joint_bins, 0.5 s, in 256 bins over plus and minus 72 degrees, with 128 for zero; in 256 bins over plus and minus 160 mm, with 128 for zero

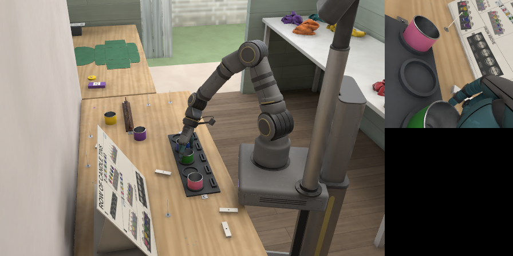R joints 53 26 27 123 39 42 -123, 389 -56 46, -1 -1 -100, 44 90 -2, 47, tips 12 -2 105, 12 80 105, 5 37 61. Torso joints 588. Base. Camera 240 1217 971, 8 -84 -53, -99 -10 1

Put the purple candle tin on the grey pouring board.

129 126 128 128 128 131 129 147 128 128 128 128 128 128 128 128 129 128 128 128 128
